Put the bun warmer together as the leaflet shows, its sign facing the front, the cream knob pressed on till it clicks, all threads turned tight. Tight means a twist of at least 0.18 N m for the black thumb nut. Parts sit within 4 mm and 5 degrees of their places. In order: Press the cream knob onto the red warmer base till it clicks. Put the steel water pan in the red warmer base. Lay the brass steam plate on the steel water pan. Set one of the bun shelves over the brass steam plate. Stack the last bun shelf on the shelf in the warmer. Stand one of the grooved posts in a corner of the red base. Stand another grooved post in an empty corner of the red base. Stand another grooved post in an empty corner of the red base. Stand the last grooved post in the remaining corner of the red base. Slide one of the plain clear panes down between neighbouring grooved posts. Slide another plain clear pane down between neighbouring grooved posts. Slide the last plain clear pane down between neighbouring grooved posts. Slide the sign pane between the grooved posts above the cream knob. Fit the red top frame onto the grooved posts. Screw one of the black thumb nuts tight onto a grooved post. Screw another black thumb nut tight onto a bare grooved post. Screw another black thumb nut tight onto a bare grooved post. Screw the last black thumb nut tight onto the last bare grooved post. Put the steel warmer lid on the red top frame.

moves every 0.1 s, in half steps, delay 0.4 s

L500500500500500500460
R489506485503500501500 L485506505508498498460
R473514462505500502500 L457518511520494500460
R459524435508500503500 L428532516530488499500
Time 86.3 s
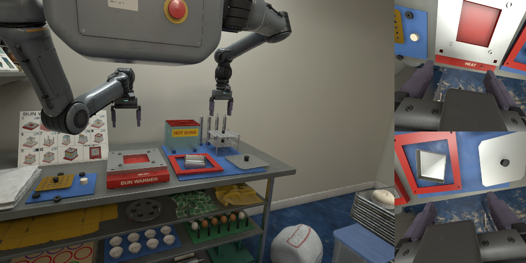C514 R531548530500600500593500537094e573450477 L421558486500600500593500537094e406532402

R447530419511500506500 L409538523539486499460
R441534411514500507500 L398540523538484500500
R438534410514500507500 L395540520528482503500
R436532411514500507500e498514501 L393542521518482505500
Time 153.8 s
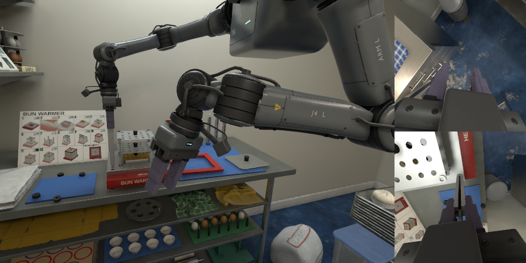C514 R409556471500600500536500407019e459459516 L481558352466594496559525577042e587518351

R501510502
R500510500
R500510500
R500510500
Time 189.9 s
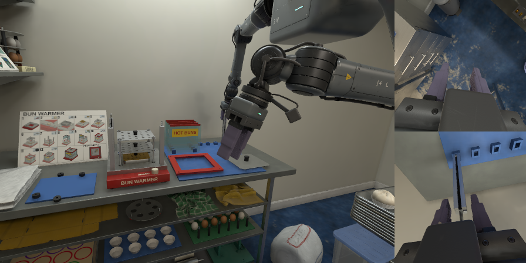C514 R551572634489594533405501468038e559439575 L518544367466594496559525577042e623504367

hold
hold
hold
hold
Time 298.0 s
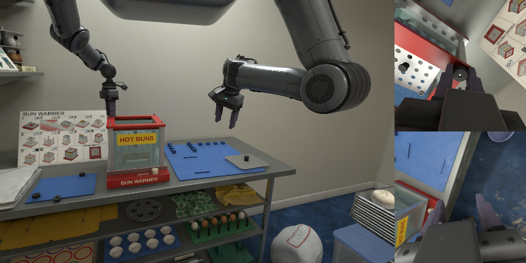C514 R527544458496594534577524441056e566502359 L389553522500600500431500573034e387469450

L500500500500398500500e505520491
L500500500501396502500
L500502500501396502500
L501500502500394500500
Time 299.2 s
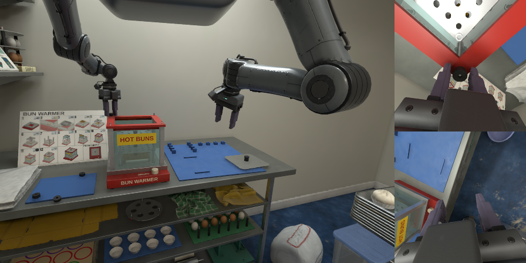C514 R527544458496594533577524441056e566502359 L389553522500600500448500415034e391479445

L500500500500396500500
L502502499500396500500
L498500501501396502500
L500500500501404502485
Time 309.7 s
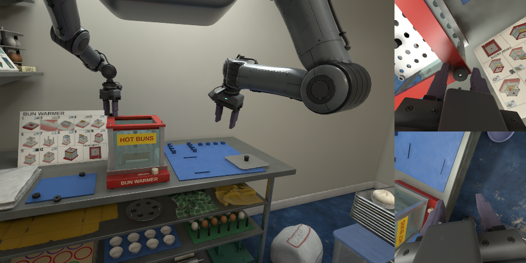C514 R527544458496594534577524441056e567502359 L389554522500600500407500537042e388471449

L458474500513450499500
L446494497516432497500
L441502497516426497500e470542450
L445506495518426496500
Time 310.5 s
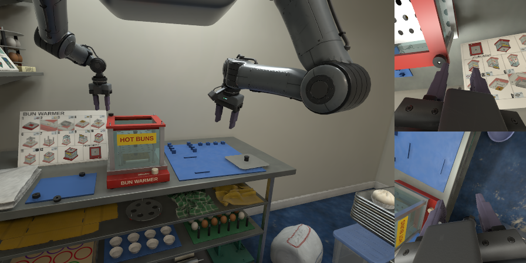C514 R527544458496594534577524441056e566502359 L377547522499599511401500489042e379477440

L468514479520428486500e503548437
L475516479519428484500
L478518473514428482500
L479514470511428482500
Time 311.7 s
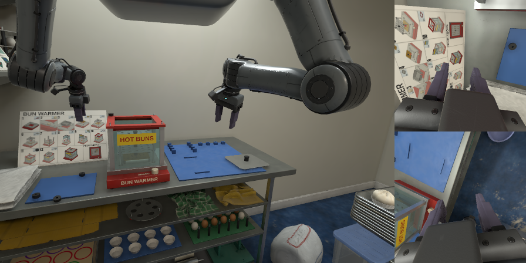C514 R527544458496594533577524441056e566502359 L358556507488594532527534410042e384503406

L499520456509428481500
L498518459508428479500
L499518456503428479500
L501518455499428478500
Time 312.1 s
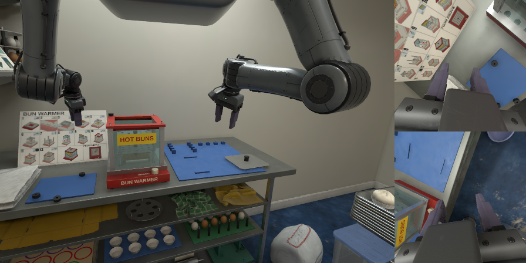C514 R527544458496594534577524441056e566502359 L357560498486594532575531442042e393509398

L500520453499428478500
L500518458497428479500
L499518461495428480500
L498516463493428481500
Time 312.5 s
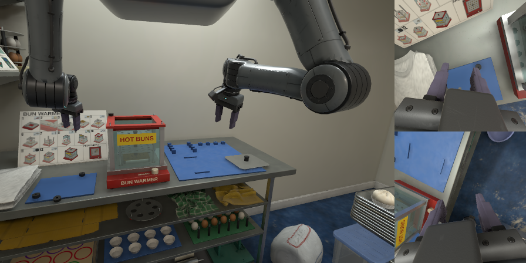C514 R527544458496594534577524441056e566502359 L357564488485595528598518493042e402512391

L496516464492428482500
L495514465491428485500
L493516461489426485500
L492516460488430488500
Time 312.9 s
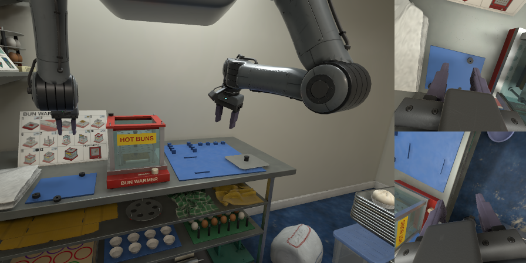C514 R527544458496594534577524441056e566502359 L357568479488598518588502547042e408513390

L491516462490436489500
L494512472496454491500
L499506487497480495500
hold
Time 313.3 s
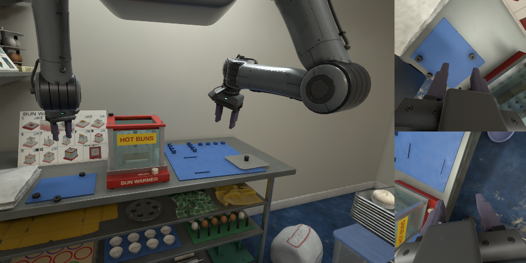C514 R527544458496594534577524441056e566502359 L356572470494600506548498587042e409513391

hold
hold
B503497500
B512488501
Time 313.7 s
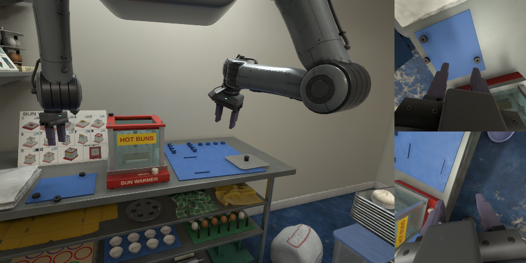C514 R527544458496594534577524441056e566502359 L355574464500600500516500599042e409513392

B523477501
B530470501
B531469501
B525475502
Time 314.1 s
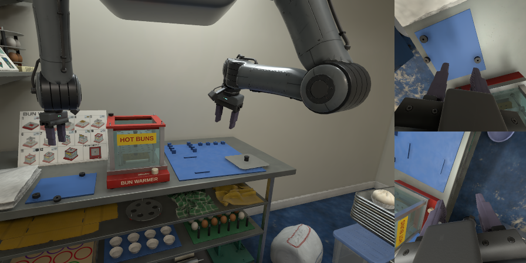C514 R527544458496594533577524441056e567502360 L355574464500600499516501599042e409513393

B514486501
hold
hold
hold
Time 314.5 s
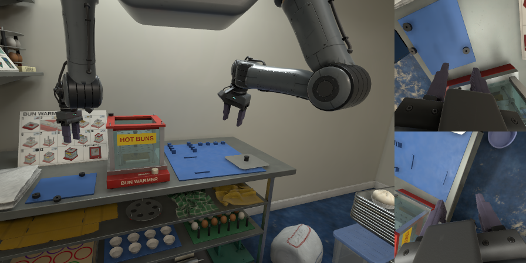C514 R538544472496594534577524441056e577502373 L365574477500600500516500599042e419513406

hold
hold
hold
L500524500
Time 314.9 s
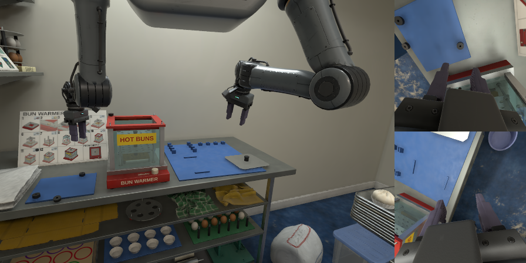C514 R540544475496594533577524441056e580502377 L368574481500600499516501599042e422513409

L502552499
L502574499
L500588500
L500590500
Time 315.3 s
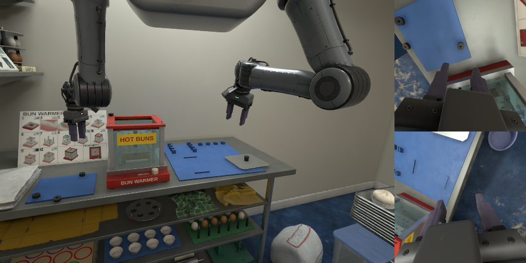C514 R540544475496594534577524441056e580502377 L368575481500600500516500599042e422513409

L502584499
L500564500
L500540500
L500518500
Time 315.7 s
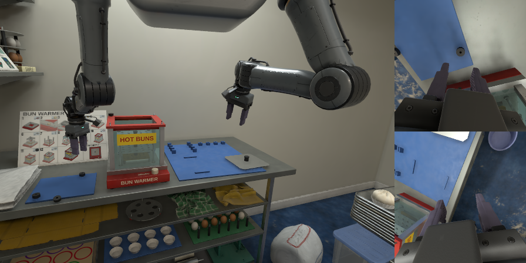C514 R541544475496594534577524441056e580502377 L368592481500600499516501599042e423513413

hold
hold
hold
hold
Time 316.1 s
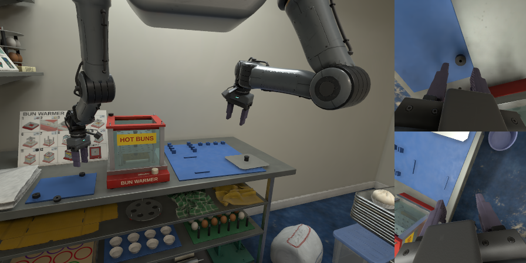C514 R541544475496594534577524441056e580502377 L368605481500600499516501599042e421511418

hold
L499500498
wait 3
L500530500
L500558500
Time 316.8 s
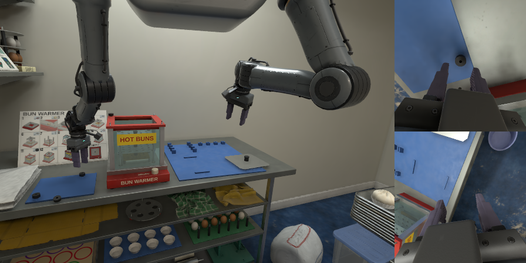C514 R541544475496594534577524441056e580502377 L368605480500600500516500599042e421511418

L500560500
L498548501500500500460
L500528500500500500460
L500510500500500500460
hold
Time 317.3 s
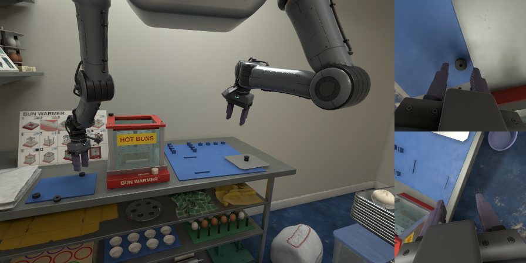C514 R541544475496594534577524441056e580502377 L369611480500600499516501599042e419510422

L500500500500500500468
hold
hold
hold
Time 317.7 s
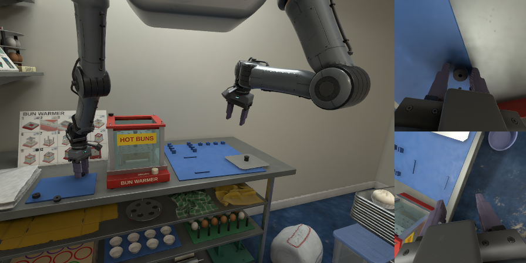C514 R541544475496594534577524441056e580502377 L368618480500600499516501599032e414508426

hold
L500468500
L500432500
L502404499
L501386502
L503378505500500500500
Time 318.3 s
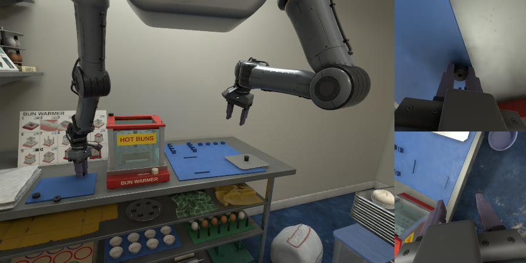C514 R541544475496594534577524441056e580502377 L368617480500600499516501599023e414508426

L511378508
L525384519
L538392533
L550396545500496500500
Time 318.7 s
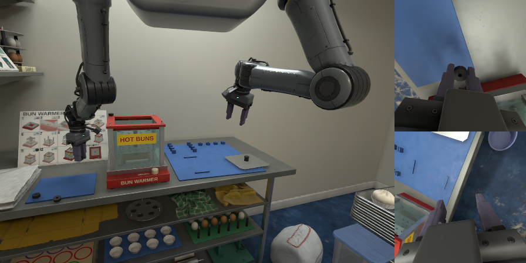C514 R541544475496594533577524441056e580502377 L368595481500600500516500599023e423512416

L559404550499492498500
L561410551499482498500
L560418553500472500500
L566444557500462500500
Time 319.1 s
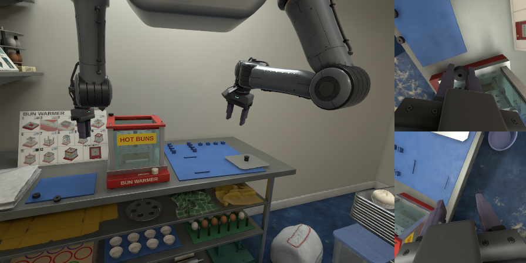C514 R541544475496594533577524441056e580502377 L375570486499600500516500599023e423513410

L575470562499454498500
L584484571499448498500
L591490577502444499500
L595490579502444499500
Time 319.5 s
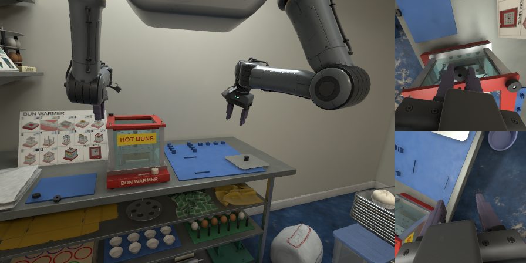C514 R540544475496594534577524441056e580502377 L388551497499600500499500600023e416512413

L594490578500446500500
L593488580500450500500
L592488578502458499500
L592490578502468499500
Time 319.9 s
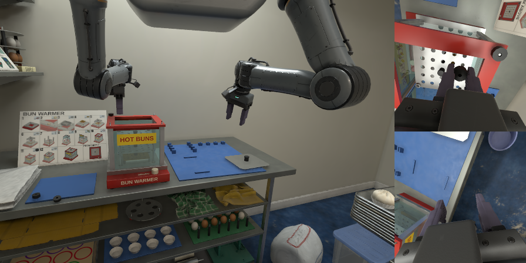C514 R541544475496594534577524441056e580502377 L407548513500600500459500591023e416508426

L588492574500476500500
L566500555500484500500
L539512532503490501500
L517512512
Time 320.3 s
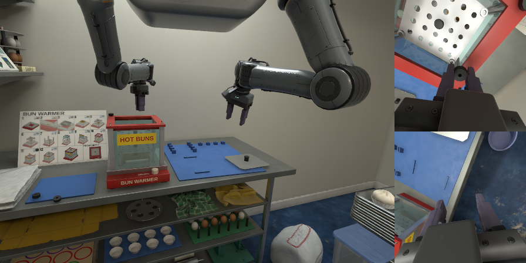C514 R541544475496594534577524441056e580502377 L428546531500600499430501572023e425501444

hold
L498500501
hold
hold
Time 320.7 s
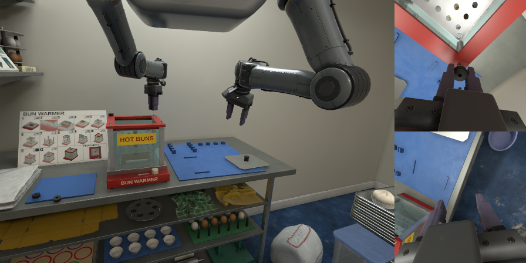C514 R541544475496594534577524441056e580502377 L440547541500600500423500563023e437491455

hold
L500502500
L501506502
L501510502
L501512502
L502512499
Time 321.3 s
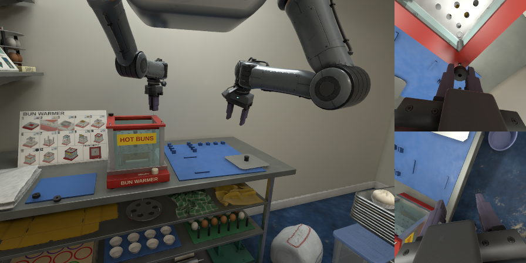C514 R541544475496594534577524441056e580502377 L440547541500600500423500563023e438491456

L500510500
L500510500
L500510500
L502512499
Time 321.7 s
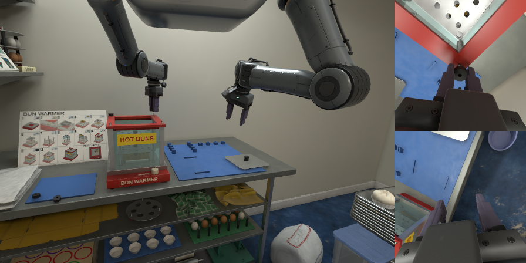C514 R541544475496594534577524441056e580502377 L441549542500600500423500564023e439491456

L500512500
L500510500
L500506500
L500500500
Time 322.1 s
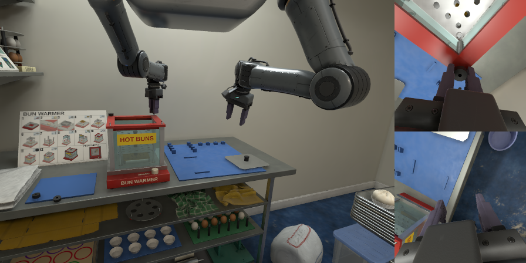C514 R541544475496594534577524441056e580502377 L441551542500600500423500563023e440491456

hold
hold
hold
hold
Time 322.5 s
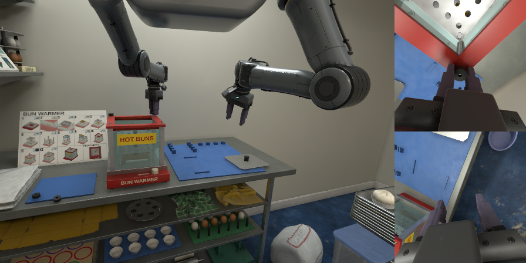C514 R541544475496594534577524441056e580502377 L441553542500600500423500563023e440491456

hold
L498500501500508500505
L498500501500546500500
L500500500500588500500
L500500500500608500500
L500500500500612500500
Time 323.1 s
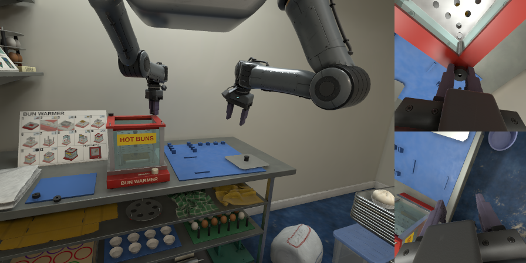C514 R541544475496594534577524441056e580502377 L441553542500600500423500563023e440491456

L500500500500610500500
L500500500500610500500
L500500500500610500500
L498500501500610500500
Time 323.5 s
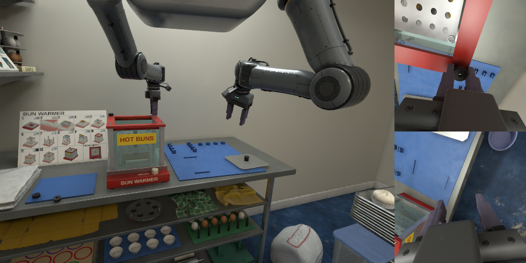C514 R541544475496594533577524441056e580502377 L441553542500600500469500595023e438493454

L498500501500610500500
L500500500500610500500
L500500500500610500500
L500500500500610500500
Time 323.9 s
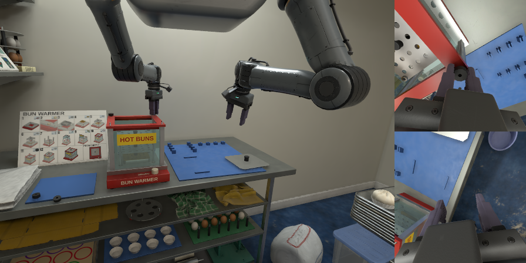C514 R541544475496594534577524441056e580502377 L441553542500600500551501586023e435495452

L500500500500610500500
L500500500500610500500
L500500500500610500500e483478526
L500500500500610500500
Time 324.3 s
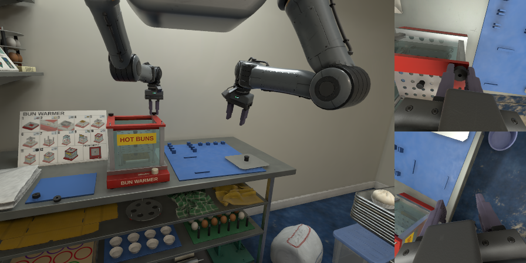C514 R541544475496594534577524441056e580502377 L441553542500600500598500519023e433495452

L500500500499610498500
L501500502500610500500
L501500502500610500500
L502500499500610500500
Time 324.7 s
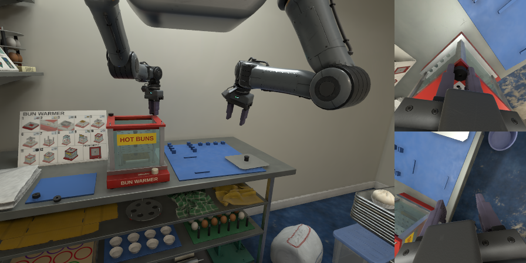C514 R541544475496594533577524441056e580502377 L441553542499600500579501439023e430492456

L500500500500610500500
L500500500498610501500
L500500500498612501500e489472518
L499500498500610500500
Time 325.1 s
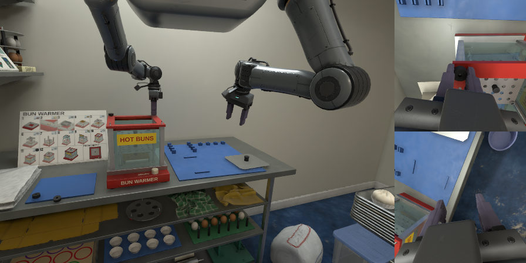C514 R541544475496594534577524441056e580502377 L441553542500600500506500400023e425485462

L499500498500610500500
L500500500498610501500
L500500500498612501500
L500500500500610500500
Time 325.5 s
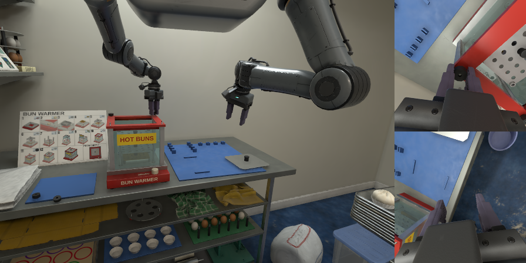C514 R541544475496594534577524441056e580502377 L441553542500600500429500430023e422478467

L500500500500610500500
L500500500500610500500
L500500500500612500500
L500500500500604500511e502492504
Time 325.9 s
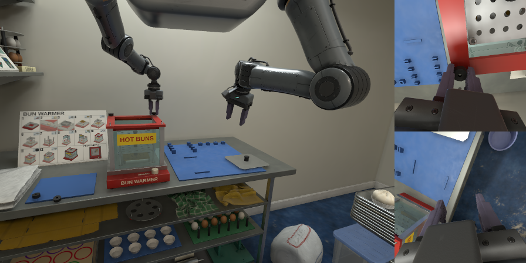C514 R541544475496594534577524441056e580502377 L441553542500600500400500507023e420472470

L500500500500564500500
hold
hold
L500500500500492500500
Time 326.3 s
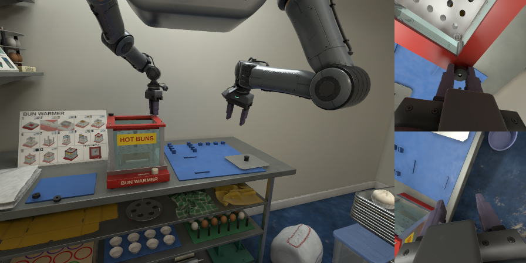C514 R541544475496594534577524441056e580502377 L441553542500600500439500580023e420468472

L500500500500452500500
L500500500500408500500
L500500500500390500500
L500500500501386502500
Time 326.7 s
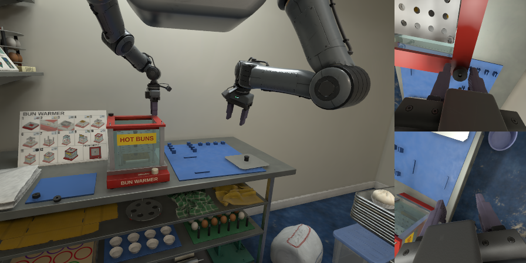C514 R541544475496594534577524441056e580502377 L441553542500600500464500593034e420468472

L500500500501386502500
L500500500500386500500
L500502500500386500500e505524487
L500502500500386500500
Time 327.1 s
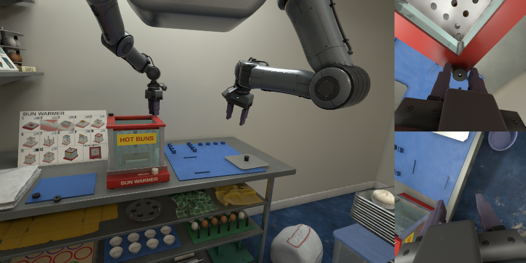C514 R541544475496594534577524441056e580502377 L441553542500600500419501558034e420470471

L502502499500388500500
L500500500500386500500
L500500500500386500500e514532478
L500500500500386500500
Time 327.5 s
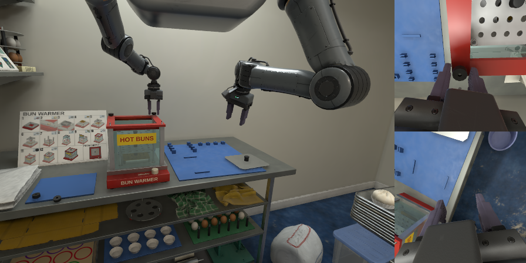C514 R541544475496594534577524441056e580502377 L440553542500600500403500475034e421474469

L502500499500386500500
L500500500499388503500
L500502500499388503500
L500502500501386502500
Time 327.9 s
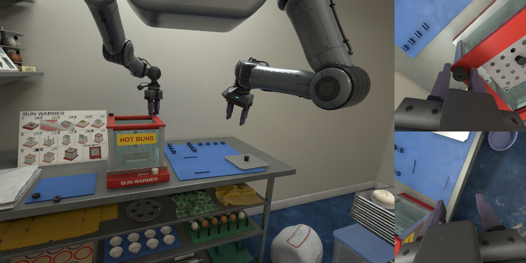C514 R541544475496594534577524441056e580502377 L441553542500600500457500410034e423480465

L500500500502386499500
L500500500500388500500
L500500500501388502500
L500500500501388502500
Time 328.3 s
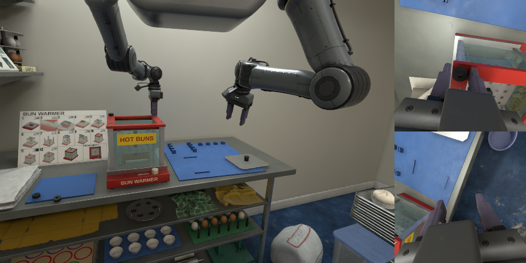C514 R541544475496594533577524441056e580502377 L441553542500600499541499409034e427487460

L500500500501386502500
L501500502501386502500
L500500500500388500500
L500500500500388500500
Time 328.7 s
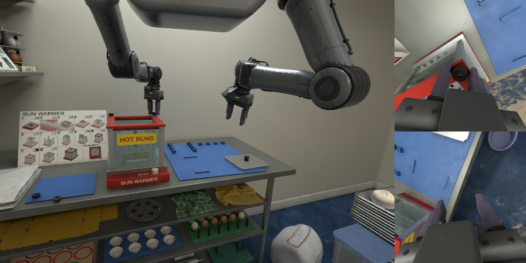C514 R541544475496594534577524441056e580502377 L441553542500600499596500473034e431493454

L500500500501388502500
L500500500501386502500
L498500501501386502500
L499500503501386502500
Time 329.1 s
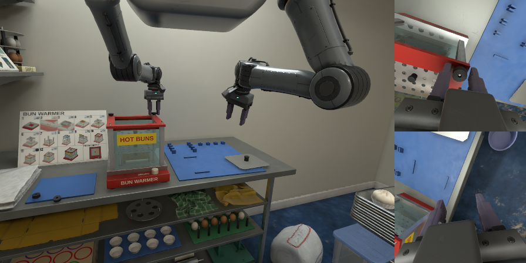C514 R541544475496594534577524441056e580502377 L441553542500600499582500557034e434495452

L500500500500388500500
L502500499500388500500
L500500500501388502500
L500500500501394502485
